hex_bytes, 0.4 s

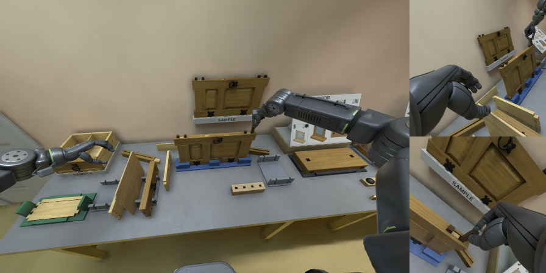R 245 416 530, 0 100 0, -8 0 100, 1, tips 14 30 104, 13 48 105, 5 38 53, -8 36 47, -18 35 43. L -369 409 329, 53 82 20, -31 40 -86, 35, tips 13 -16 104, 17 -63 105, 3 -64 105, -10 -64 102, -23 -66 92. Base. Head -5 43. Camera 712, 0 68 73, 100 0 0

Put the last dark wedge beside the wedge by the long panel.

800800800800800800FE57F17F18097FE7F17F9800800800800800800800800800800800800800800800905800800800800800800800800800800800800800800800800800800800800
